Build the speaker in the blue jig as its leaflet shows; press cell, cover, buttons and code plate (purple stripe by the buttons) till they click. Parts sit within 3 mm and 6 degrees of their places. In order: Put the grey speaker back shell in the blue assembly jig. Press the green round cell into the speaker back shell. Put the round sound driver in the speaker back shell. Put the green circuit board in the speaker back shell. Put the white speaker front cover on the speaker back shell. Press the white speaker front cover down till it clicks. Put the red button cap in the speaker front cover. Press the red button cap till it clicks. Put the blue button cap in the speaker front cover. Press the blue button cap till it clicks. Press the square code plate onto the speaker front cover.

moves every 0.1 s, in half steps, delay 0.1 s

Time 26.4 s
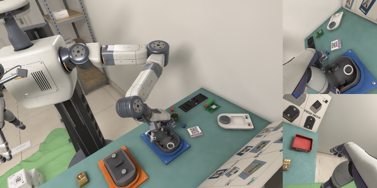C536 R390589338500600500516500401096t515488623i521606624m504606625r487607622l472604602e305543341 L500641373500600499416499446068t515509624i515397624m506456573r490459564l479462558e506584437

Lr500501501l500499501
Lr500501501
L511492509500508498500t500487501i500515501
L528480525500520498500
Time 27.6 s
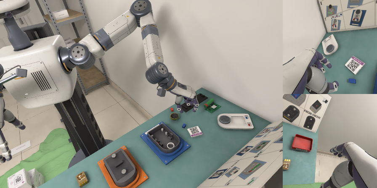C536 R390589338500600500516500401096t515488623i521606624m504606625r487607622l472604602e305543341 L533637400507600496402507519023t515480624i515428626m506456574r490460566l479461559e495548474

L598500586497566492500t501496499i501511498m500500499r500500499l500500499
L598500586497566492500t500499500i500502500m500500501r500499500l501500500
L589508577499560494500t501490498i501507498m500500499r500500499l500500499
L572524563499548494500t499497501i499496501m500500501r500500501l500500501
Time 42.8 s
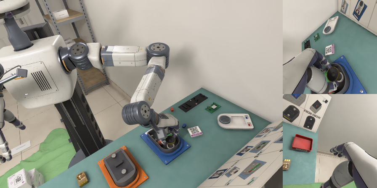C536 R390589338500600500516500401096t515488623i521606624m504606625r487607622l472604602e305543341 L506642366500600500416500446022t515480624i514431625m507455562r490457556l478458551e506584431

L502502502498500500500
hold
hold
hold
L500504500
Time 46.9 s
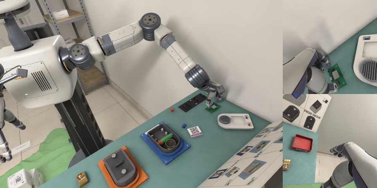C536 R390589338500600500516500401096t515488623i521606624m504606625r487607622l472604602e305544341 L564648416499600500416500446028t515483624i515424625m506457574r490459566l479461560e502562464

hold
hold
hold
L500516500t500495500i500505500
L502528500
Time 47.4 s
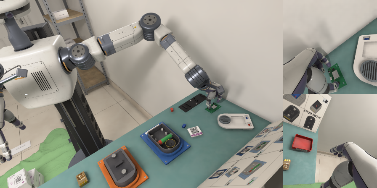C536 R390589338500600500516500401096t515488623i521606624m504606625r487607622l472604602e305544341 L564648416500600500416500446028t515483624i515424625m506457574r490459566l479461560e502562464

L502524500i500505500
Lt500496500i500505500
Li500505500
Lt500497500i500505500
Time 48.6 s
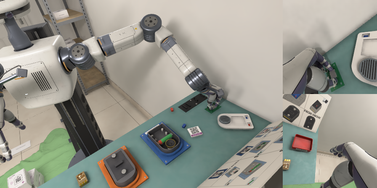C536 R390589338500600500516500401096t515488623i521606624m504606625r487607622l472604602e305544341 L564652416500600500416500446010t515473625i516439626m506457574r490459566l479461560e503563463

Lt501485496i502513495l501500497
Lt502484496i503515495m500500497r500500497l501500497
Li502515495m500500497r500500497
L500480500m500500497l500500498
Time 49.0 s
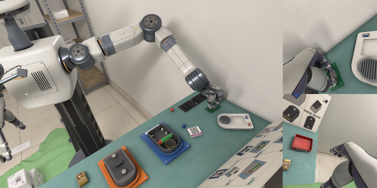C536 R390589338500600500516500401096t515488623i521606624m504606625r487607622l472604602e305544341 L564652416500600500416500446008t515472624i516440626m506456571r490459563l479461556e503563463

L500442500m500500497r500500497l500500498
L479424490
L441434470m500500497r500500497l500499498
L408458451
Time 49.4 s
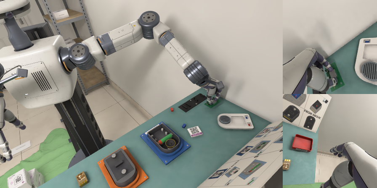C536 R390589338500600500516500401096t515488623i521606624m504606625r487607622l472604602e305544341 L562641415500600500416500446008t515472625i516440626m506456567r491460560l479461554e501560466

L391482441502498500500m500500497r499499497l500499498
L383496439e510522481
L381502439
L381502437m500499498r500499499l500499499
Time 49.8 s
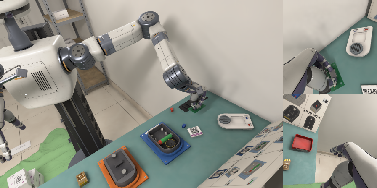C536 R390589338500600500516500401096t515488623i521606624m504606625r487607622l472604602e305544341 L539637403500600501417501445008t515472625i516440626m506456564r490459557l479460552e501560466

L381502439
L379502436502498502500
L381502437
L401504446
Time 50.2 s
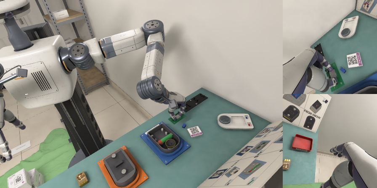C536 R390589338500600500516500401096t515488623i521606624m504606625r487607622l472604602e305543341 L515637390500600501417501444009t515472625i516440626m506455563r490458556l478459551e505568457

L435504466
L462504480
L473504487
L475504488
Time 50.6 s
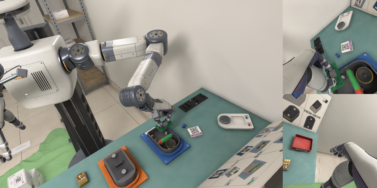C536 R390589338500600500516500401096t515488623i521606624m504606625r487607622l472604602e305543341 L502637384500600501417501444009t515472625i516440626m506455563r490458556l478459551e506575446

L473506485
Re498500500 L475508486502498500500e501504472
L483520490e501500472
L490532495
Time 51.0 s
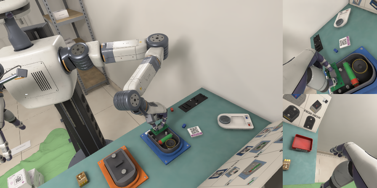C536 R390589338500600500516500401096t515488623i521606624m504606625r487607622l472604602e305543341 L497639381500600502417501444009t515472625i516440626m506455563r490458556l478459551e507578441

L496530500
hold
L500502500
hold
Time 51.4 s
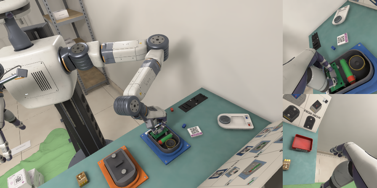C536 R390589338500600500516500401096t515488623i521606624m504606625r487607622l472604602e305543341 L497643381500600502418501443009t515472625i516440626m506455563r490458556l478459551e507578439

hold
L500502500498502500500
L502506502498502502500
L502510502498502504500
L502510500
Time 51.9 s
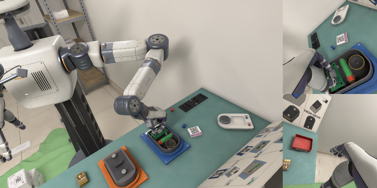C536 R390589338500600500516500401096t515488623i521606624m504606625r487607622l472604602e305543341 L497644381499600501417500444009t515472625i516440626m506455563r490458556l478459551e507578440

L500512500
L500512500
L500510500
L500500500
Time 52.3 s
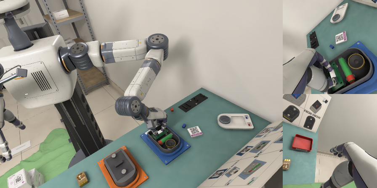C536 R390589338500600500516500401096t515488623i521606624m504606625r487607622l472604602e305543341 L497646381498600501417499445009t515472624i516440626m506455563r490458556l478459551e507578440

hold
hold
hold
hold
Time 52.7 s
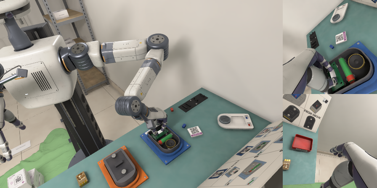C536 R390589338500600500516500401096t515488623i521606624m504606625r487607622l472604602e305544341 L497646381498600501417499445009t515472625i516440626m506455563r490458556l478459551e507578440

hold
L500496500
L500488500
hold
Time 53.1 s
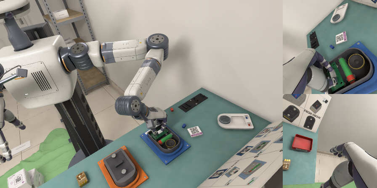C536 R390589338500600500516500401096t515488623i521606624m504606625r487607622l472604602e305543341 L497645381498600501417499445009t515472625i516440626m506455563r490458556l478459551e507578440

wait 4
L500500498
hold
hold
hold
L500502498500500502500
L502504498
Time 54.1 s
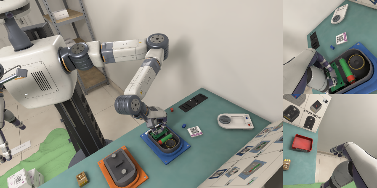C536 R390589338500600500516500401096t515488623i521606624m504606625r487607622l472604602e305543341 L497644381498600501417499445009t515472625i516440626m506455563r490458556l478459551e507578440

L502508500500500502500
L500510500
L500510500
L500510500
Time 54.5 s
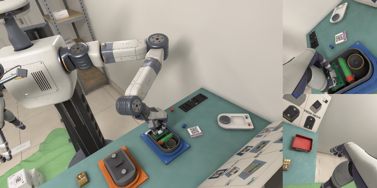C536 R390589338500600500516500401096t515488623i521606624m504606625r487607622l472604602e305543341 L497646381497600500417498445009t515472625i516440626m506455563r490458556l478459551e507578440

L500508500t502484495i502514495r500499499
hold
hold
hold
Lt501492498i501507498
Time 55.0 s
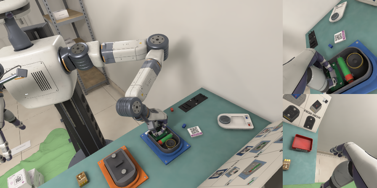C536 R390589338500600500516500401096t515488623i521606624m504606625r487607622l472604602e305543341 L497647381497600501417498445009t515472624i516440626m506455563r490457556l478459551e507578440

L502498500t500500501i500501500
Lt500502500i500498500
Lt500504500i499496500
L500498500t500507499i499489499m500500502r500501502l500501501
L500494500m500503504r500502506l500502505
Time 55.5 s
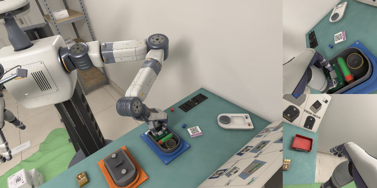C536 R390589338500600500516500401096t515488623i521606624m504606625r487607622l472604602e305543341 L497647381497600501417498445014t515475625i515437626m506455563r490457556l478459551e507578440

L500474500t500501500i500494500m500500505r500501504l500501504
L500456500m500500506r500501503l500501503
L498464500m500500506r500501505l501500502
Lm500500503
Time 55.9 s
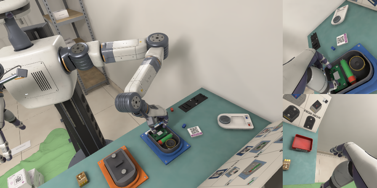C536 R390589338500600500516500401096t515488623i521606624m504606625r487607622l472604602e305543341 L497641381497600500417498445020t515478625i515429625m507456569r490459560l478460555e507577441

Lm500500502r500500504
Lm500500502l500500502
Lr500500501
L510492501502508500500t500511500i500489500m500500502l500500502
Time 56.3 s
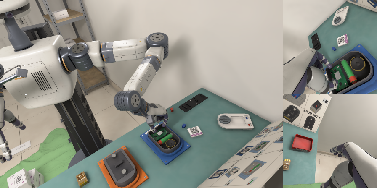C536 R390589338500600500516500401096t515488623i521606624m504606625r487607622l472604602e305543341 L497640381497600501417498445020t515477625i515429626m507457572r490460565l479460557e507577441

L526480504504522500500t500523500i500477500
L548478507504540500500t500533498i500471499l500500501
L568486508506558501500i500476498m500500501
L579496510506570499500
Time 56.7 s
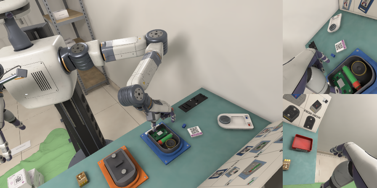C536 R390589338500600500516500401096t515488623i521606624m504606625r487607622l472604602e305543341 L504637381497600504407498462058t515503624i515403626m507457574r490460566l478460559e506575446

L583500510506572499500
L583500510506572499500
L583500510506574499500
L581500510506574499500e478474564
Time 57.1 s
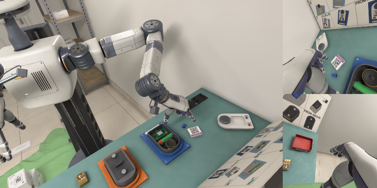C536 R390589338500600500516500401096t515488623i521606624m504606625r487607622l472604602e305543341 L521637384500599510401499512071t515512623i515395624m507457574r490460566l478460559e504568461

L581500510506572499500
L581500510504572496500
L581502512503574494500
L577500511501570494500
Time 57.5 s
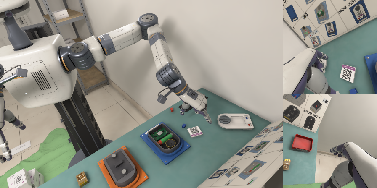C536 R390589338500600500516500401096t515488623i521606624m504606625r487607622l472604602e305543341 L538637386508599513420498559071t515512623i515395624m507457574r490460566l478460559e500563472

L571500511501562494500
L563500510499556494500
L559500510499552494500
L557498509501548494500
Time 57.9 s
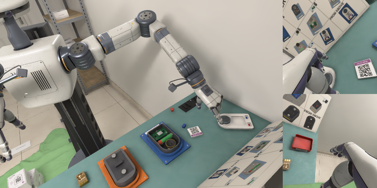C536 R390589338500600500516500401096t515488623i521606624m504606625r487607622l472604602e305543341 L552637388516598509452500588071t515512623i515395624m507457574r490460566l478460559e498560474

L556498507501546494500e507534493
L558500507501550494500e511556487
L561502510501554494500e516564475
Re502500500 L562506508501556494500e520556456
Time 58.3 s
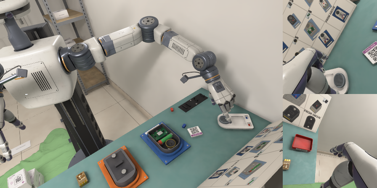C536 R390589338500600500516500401096t515488623i521606624m504606625r487607622l472604602e305544341 L564637390522597503484501599071t515512623i515395624m507457574r490460566l478460559e500567472

L554522507501552494500
L542534504501542494500
L526542502500524496500
L512538503
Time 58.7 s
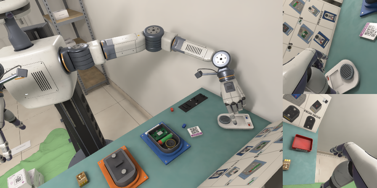C536 R390589338500600500516500401096t515488623i521606624m504606625r487607622l472604602e305544341 L574641390525597495517501599071t515512623i515395624m507457574r490460566l478460559e504575461

L504524504
hold
hold
hold
hold
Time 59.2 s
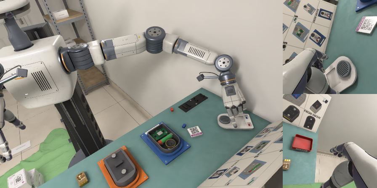C536 R390589338500600500516500401096t515488623i521606624m504606625r487607622l472604602e305544341 L575646391525597495519500598071t515512623i515395624m507457574r490460566l478460559e505575457

hold
L500500500
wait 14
L502518498t500498501i500502501
L506534497
L508538497
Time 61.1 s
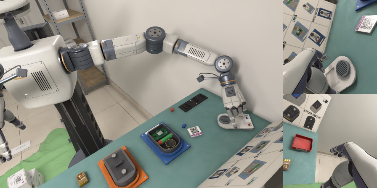C536 R390589338500600500516500401096t515488623i521606624m504606625r487607622l472604602e305544341 L575648391525597495519500598070t515511623i515396624m507457574r490460566l478460559e505575457

L508530497
L506516501
hold
L500500500
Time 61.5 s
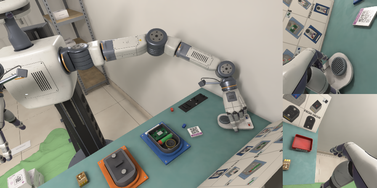C536 R390589338500600500516500401096t515488623i521606624m504606625r487607622l472604602e305544341 L577653390525597495519500598067t515510624i515398625m507457574r490460566l478460559e506576451

hold
hold
Lt500493501i500505501
hold
Lt500494500i500503500
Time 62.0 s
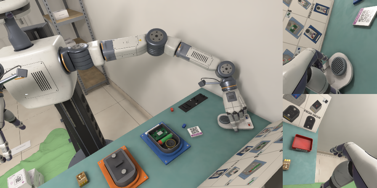C536 R390589338500600500516500401096t515488623i521606624m504606625r487607622l472604602e305544341 L577653390525597495519500598062t515507624i515402626m507457574r490460566l478460559e506576451

Lt500499500i500495499
Lt500492502i500502501m500500499r500500499
Lt500484503i500511502m500500497r500500497l501500498
Lt501478502i501518502
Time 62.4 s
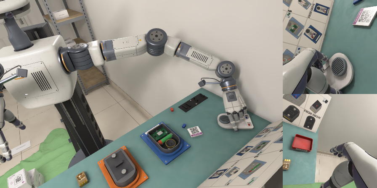C536 R390589338500600500516500401096t515488623i521606624m504606625r487607622l472604602e305544341 L577653390525597495519500598058t515504625i515403626m507457574r490460565l478460559e506576451

Li501517502m500500497r500500497l501499497
Lm500500497r500500497
Lm500500497l500500498
Lm500500497r500500497l500500498
L500502500500500500500m500500497l500500498
Lm500500497r500499497l500499498
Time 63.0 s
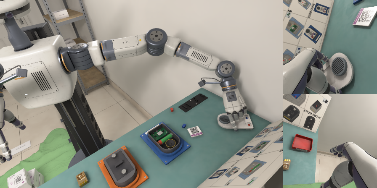C536 R390589338500600500516500401096t515488623i521606624m504606625r487607622l472604602e305544341 L577653390525597495519500598055t515501625i515405627m507456568r491460560l479460555e506576451

hold
L500496500m500500497l500499498
L500466498r499499498l500499498
L496432498500498500500
L480416498500484500500t501482501m500499499r499499499
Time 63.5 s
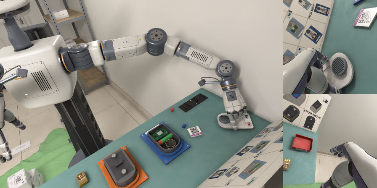C536 R390589338500600500516500401096t515488623i521606624m504606625r487607622l472604602e305544341 L577650390525597495519500598055t515501625i515405627m507456564r490459557l478458552e506576453

L465420493500468500500
L453448488500456500500i500517502r500498499
L447480485500450500500
L443498485500448500500
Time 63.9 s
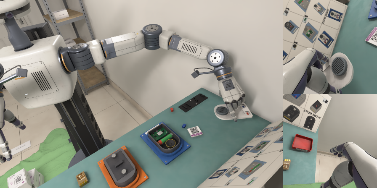C536 R390589338500600500516500401096t515488623i521606624m504606625r487607622l472604602e305544341 L571636389526597500500500600056t515501625i515405627m507456563r490458556l478458551e502573467

L441500482500448502500
L441500482500448502500e493480515
L439500482500446502500e497502508
L435500482500440500500e502510496
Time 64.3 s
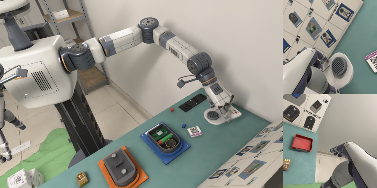C536 R390589338500600500516500401096t515488623i521606624m504606625r487607622l472604602e305544341 L558635386524597510464499593056t516501625i515404627m507456563r490457556l478458551e500568473

L432500479500434500500e507510485
L428498479500430498500
L426498479500428498500
L424500479500428500500
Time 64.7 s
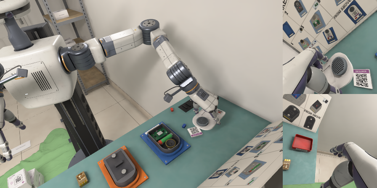C536 R390589338500600500516500401096t515488623i521606624m504606625r487607622l472604602e305544341 L544635383517597519428500569056t516501625i515404627m507456563r490457556l478458551e501570470

L426500479500428500500
L425502481502428500500
L423502481502428502500
L423502481502428502500t499483501
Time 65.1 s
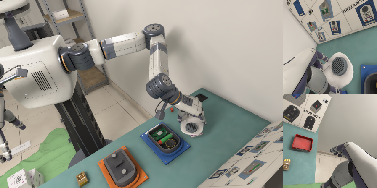C536 R390589338500600500516500401096t515488623i521606624m504606625r487607622l472604602e305544341 L528635378507597523403501525056t516501625i515404627m507456563r490457556l478458551e505572456

L427500481504432502500
L441500486504444502500
L453502490504456502500
Re498500500 L459502492502462502500e499494450
